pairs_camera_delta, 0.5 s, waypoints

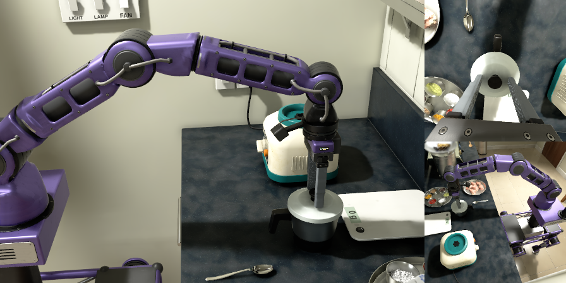R 214 106 1040, 4 88 48, -6 -47 88, 54. Camera 727, -4 -88 -48

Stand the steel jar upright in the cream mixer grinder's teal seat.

position x=-17 y=-20 z=-13 rotation rx=+0.5 ry=+1.6 rz=-4.0
